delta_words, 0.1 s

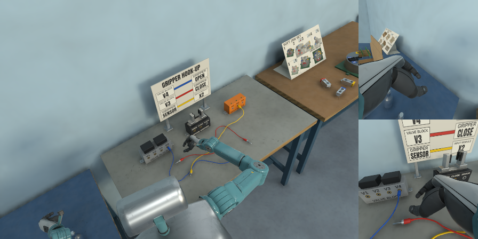R -132 1217 932, -73 68 -8, -9 2 100, 15, tips 15 26 124, 15 68 125, 6 43 74. L -731 1072 500, -11 57 81, 99 0 13, 15, tips 15 -26 124, 15 -68 125, 6 -43 74. Base. Camera 1301, -10 72 69, 99 14 0

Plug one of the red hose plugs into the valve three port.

R right 12 down 9 away 4 ccw 9 tipleft 2 open 1t499499500i500500500m500500500 L right 0 open 1t501500500i500501500m500500500 B500500500
